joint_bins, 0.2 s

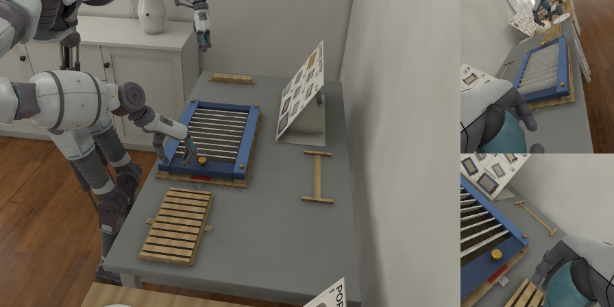R joints 72 89 -94 138 30 -46 59, 428 -332 955, 0 -2 -100, 97 23 0, 36, tips 21 30 153, 30 87 155, 6 87 154. L joints 110 108 -120 128 105 -50 -54, 345 433 992, 1 0 -100, -46 89 -1, 11, tips 24 -36 133, 26 -81 135, 9 -54 92. Torso joints 555. Base. Camera 767 -1325 1736, -13 80 -59, 99 17 0

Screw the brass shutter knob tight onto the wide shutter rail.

125 142 133 121 175 158 55 78 128 128 128 128 128 128 128 128 128 128 128 128 128 128 128 128 23 128 128 128 128 128 128 128 128 128 128 128 128 128
